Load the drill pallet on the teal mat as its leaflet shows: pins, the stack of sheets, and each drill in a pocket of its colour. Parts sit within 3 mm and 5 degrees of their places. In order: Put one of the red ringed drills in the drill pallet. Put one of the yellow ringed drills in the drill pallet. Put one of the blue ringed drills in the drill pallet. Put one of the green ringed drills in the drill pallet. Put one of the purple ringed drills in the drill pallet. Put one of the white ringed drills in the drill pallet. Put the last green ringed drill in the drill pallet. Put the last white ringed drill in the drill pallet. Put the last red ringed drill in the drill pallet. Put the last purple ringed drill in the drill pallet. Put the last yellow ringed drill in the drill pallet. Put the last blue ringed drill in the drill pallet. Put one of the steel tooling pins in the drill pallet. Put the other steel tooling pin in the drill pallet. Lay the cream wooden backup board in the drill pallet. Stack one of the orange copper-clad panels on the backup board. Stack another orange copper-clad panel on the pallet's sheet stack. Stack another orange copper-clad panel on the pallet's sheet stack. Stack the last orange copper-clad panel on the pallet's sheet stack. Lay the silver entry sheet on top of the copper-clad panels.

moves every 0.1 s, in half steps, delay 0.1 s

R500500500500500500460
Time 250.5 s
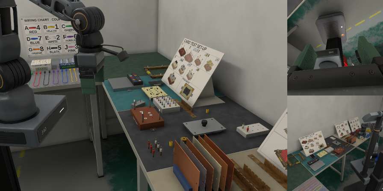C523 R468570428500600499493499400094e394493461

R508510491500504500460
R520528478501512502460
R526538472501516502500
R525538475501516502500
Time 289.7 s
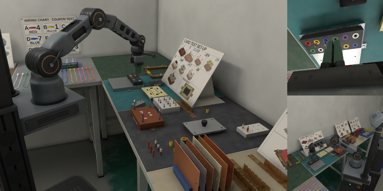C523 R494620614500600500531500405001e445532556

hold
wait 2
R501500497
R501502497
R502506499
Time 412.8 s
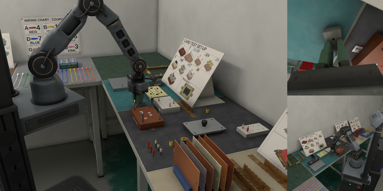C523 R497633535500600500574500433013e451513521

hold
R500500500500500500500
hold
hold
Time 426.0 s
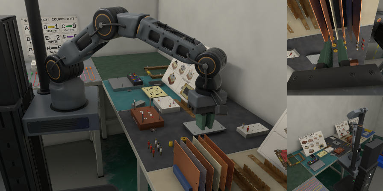C523 R551597413500600500405500468014e481525456

hold
hold
R499524498
R498546494
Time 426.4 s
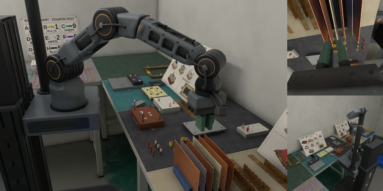C523 R551597414500600500405500468014e481525456

R497554492
R498540494
R497524499
R499508498
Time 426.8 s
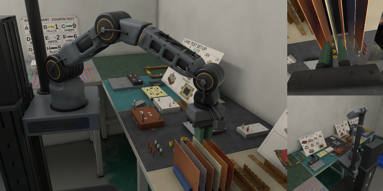C523 R550607413500600500405500468014e483528455

hold
hold
R501516502
R501530502
R501536502
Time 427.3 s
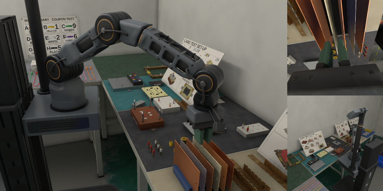C523 R550608412500600500405500468014e483528454

R500530500
R500516500
R500506500
hold
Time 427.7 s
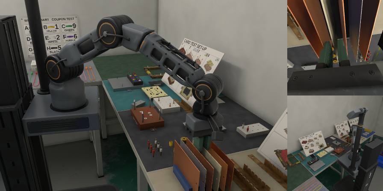C523 R551614413500600500405500468014e484531454

R500500500499500498486
hold
hold
hold
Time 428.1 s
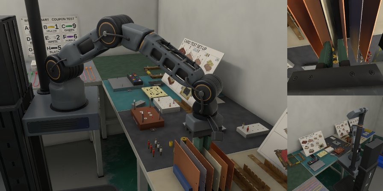C523 R551614413501600500405500468011e484530454

hold
hold
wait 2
R500472500
R500440500
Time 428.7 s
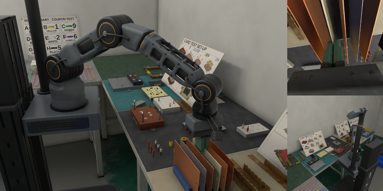C523 R550614413500600500405500468001e484530454

R500412500
R498402501
R498398501
R499398503501498502500
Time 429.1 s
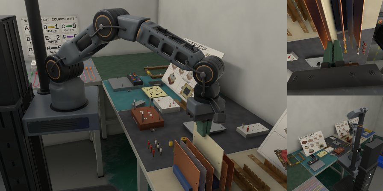C523 R550599413501600499405500468001e481525456

R492418513499492504500
R484442529498482507500
R476466542498472511500
R472480548496466514500
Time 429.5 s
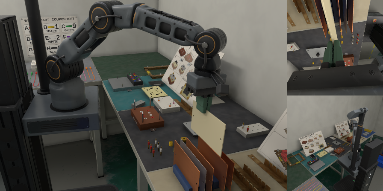C523 R549582415498600499407498462001e478519459

R471490550495464516500
R469490553495464516500
R469490553494464515500
R471490550496464514500
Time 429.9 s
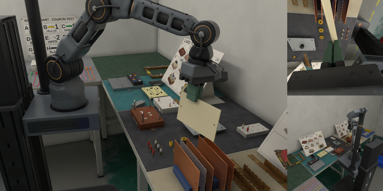C523 R542578427487599493423486438001e473511467

R471490550497462516500
R471492550495464516500
R472492548494464515500
R473492545496464514500
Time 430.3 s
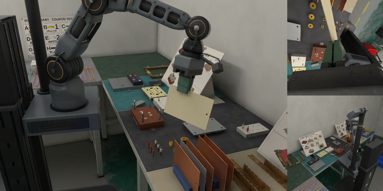C523 R537576436480597486441477423001e470507473

R475494544498464513500
R475494544496464514500
R473494545496464514500
R473494545496464514500
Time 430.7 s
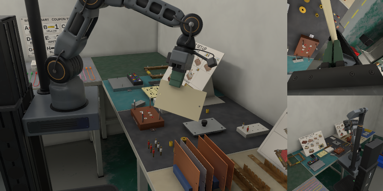C523 R530575447475594476469469410001e464502480

R475494544497464516500
R475494544497464516500
R475496544496462514500
R474496543496462514500
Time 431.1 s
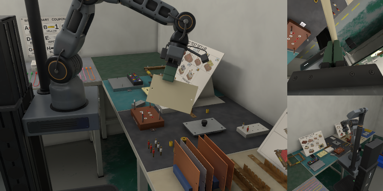C523 R526574455473591468494465406001e460500484

R478496539496464514500
R479496539496464514500
R479496539494464515500
R478498539494464515500
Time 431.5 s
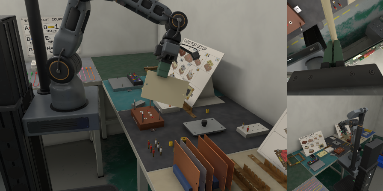C523 R520573465475587457527463411001e454497489

R479498539494464515500
R479498539494464515500
R479498539496464514500
R479498539496464514500
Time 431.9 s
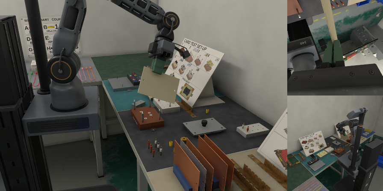C523 R517573472478583448550463421001e451496491

R479498539494464515500
R482498540494464513500
R482498540494464513500
R481500536494464513500
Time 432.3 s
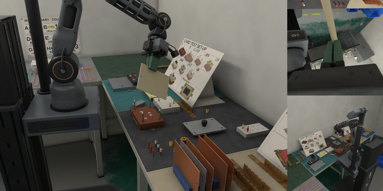C523 R512572481486578439574467441001e445494494

R483500536492464513500
R484500535490464514500
R483500536490464514500
R483500536490464514500
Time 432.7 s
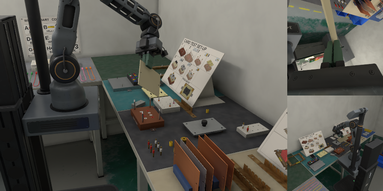C523 R508572489496573432590472465001e441494496

R484500535491466511500
R485502537491466511500
R483502537490464514500
R483500536490464514500
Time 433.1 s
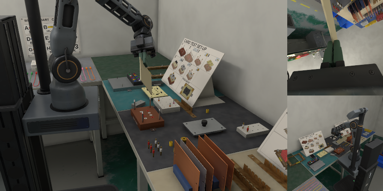C523 R505572495506569428597478488001e439493496

R484500535490464514500
R485502537491464511500
R483502537489466512500
R483502537487466513500
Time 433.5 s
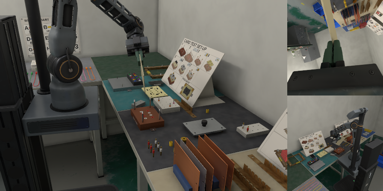C523 R501573504521564426598489519001e436493497

R485502537485466511500
R485502537484466510500
R485502537484466510500
R484504539484466510500
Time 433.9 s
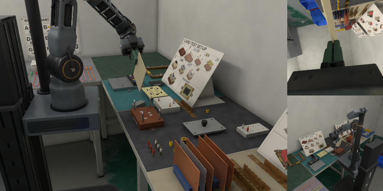C523 R498573511533558426592498540001e435493498

R484504539484466510500
R486504539484466510500
R486504539484466510500
R484504539484466510500
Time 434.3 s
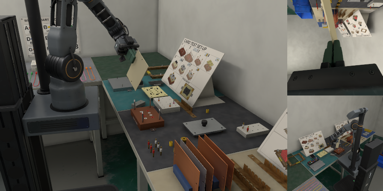C523 R495574520549552430577512563001e434493501

R484504539482466510500
R485504537484468510500
R491502524490478508500
hold
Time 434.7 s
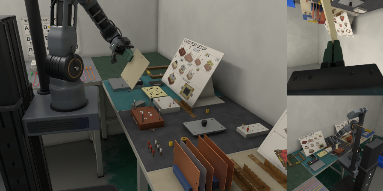C523 R491575528562548438559525577001e433493503

hold
hold
R493502517494488502500
R486504534485474505500
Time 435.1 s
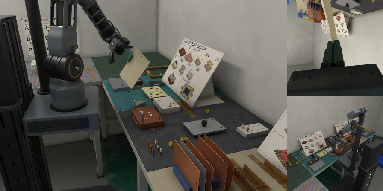C523 R491574529562548438557526578001e433493503

R479506545479468505500
R479506545477468506500
R480506547478468503500
R480508547478468503500
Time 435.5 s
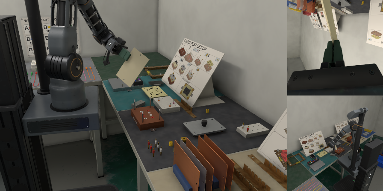C523 R488576537572543446539539583001e432494507

R480508547478468503500
R480508547476468504500
R480508547476468504500
R481508549478468503500
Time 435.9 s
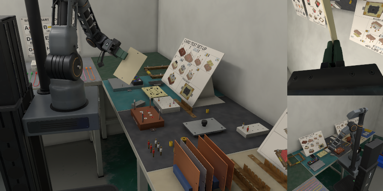C523 R483577547583537458519553583001e431496513

R481508549478468503500
R479508549476468504500
R476510553475470500500
R473512558474470498500
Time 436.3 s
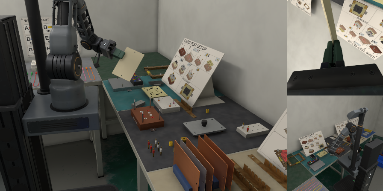C523 R478579559591532474497569572001e428498519

R474514560473470496500
R473514558475472496500
R473514558475472494500
R471514558473470494500
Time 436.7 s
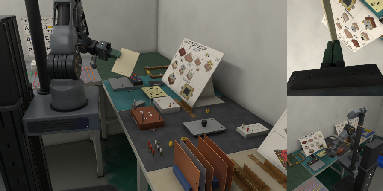C523 R473582569595526486487580559001e426501525

R472512560473470496500
R472514560473472496500
R471516565474472492500
R468520568473472490500
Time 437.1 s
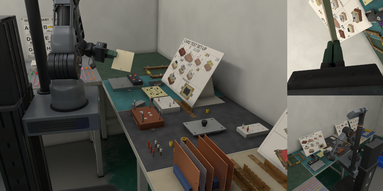C523 R466585584598521503479591535001e422506534

R464522569473474488500
R465522571475474488500
R466526569475474488500
R471532563475474488500
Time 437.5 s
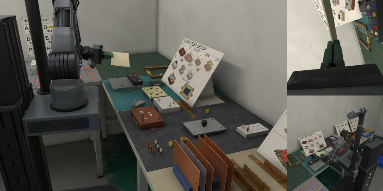C523 R459590598597514519483598513001e418513542

R476546555477478489500
R483564548484482491500
R492586532492490494500
R500602519
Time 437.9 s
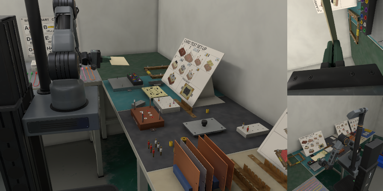C523 R454601609594511531490599497001e415525552

R507602508
R508590504
R504562501
R502542499
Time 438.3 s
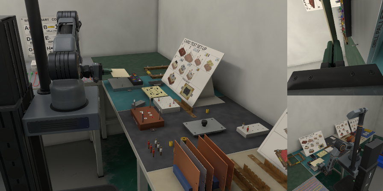C523 R455621611594510531490599497001e414540560

R499522498
R499510498
R500502500
hold
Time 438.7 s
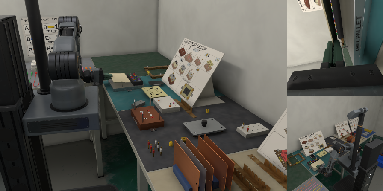C523 R455625611594511531490599497001e414542561

hold
hold
R499502498500498500500
R499506498
R499508498500498500500
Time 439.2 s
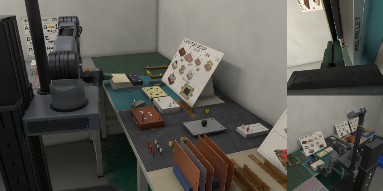C523 R455626611594511532490599496001e414542561

R500508500500498500500
R500510500
R500510500
R500510500
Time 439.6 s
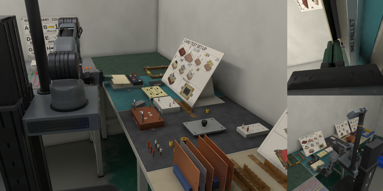C523 R455628611594511533490599496001e414544562

R499510498
R499510498
R500510500
R500508500
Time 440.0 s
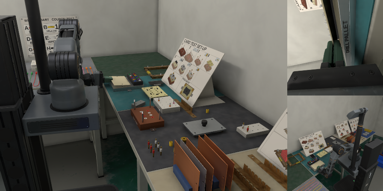C523 R455630611594511533490599496001e414545563

hold
hold
R500500500
hold
